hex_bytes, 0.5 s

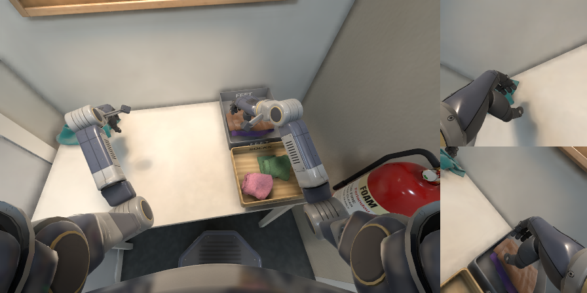R 71 531 463, -16 96 22, -54 -27 80, 44, tips 15 17 124, 21 76 125, 4 76 125, -13 77 122, -28 79 109. L -420 571 462, -6 99 14, 41 15 -90, 44, tips 15 -17 124, 21 -76 126, 4 -76 125, -12 -77 121, -27 -79 109. Base. Head 0 58. Camera 1507, 0 85 53, 100 0 0

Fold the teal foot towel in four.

8E78358167F18017B78B28008008008008008008008008008008008008008008004A85CC99178E7C46F7898800800800800800800800800800800800800800800800800800800800800
